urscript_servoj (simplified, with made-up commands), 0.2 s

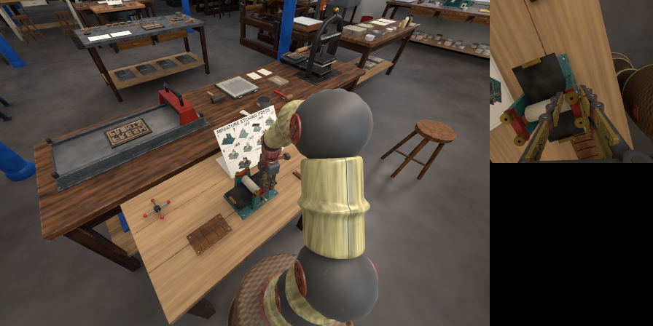R joints 24 0 35 105 0 40 -107, 454 -190 155, -1 0 -100, -99 12 1, 33. Torso joints 269. Base. Head -29 48. Camera 45 152 898, 58 -32 -75, -48 -88 0
servoj([0.4213, 0.0065, 0.6029, 1.8292, -0.0063, 0.7050, -1.8709])
rq_move(192)
set_torso([0.269])
set_base([0.000, 0.000, 0.0000])
set_head([-0.5001, 0.8422])

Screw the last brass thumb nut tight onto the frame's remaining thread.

servoj([0.4223, 0.0050, 0.6019, 1.8317, -0.0030, 0.7036, -2.3551])
set_base([0.000, 0.000, -0.0001])
